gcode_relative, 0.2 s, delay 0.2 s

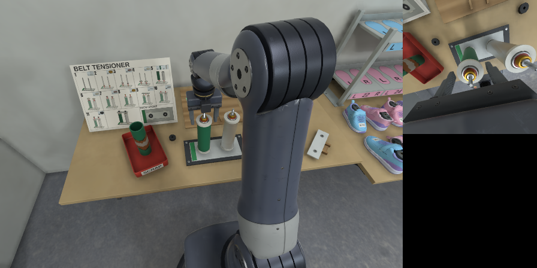R 503 65 204, 0 -1 -100, 2 -100 1, 73. Base. Head -8 51. Camera 16 143 729, 62 -9 -78, -14 -99 0

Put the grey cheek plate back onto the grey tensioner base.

G91 G1 X-0.4 Y-0.1 Z21.7
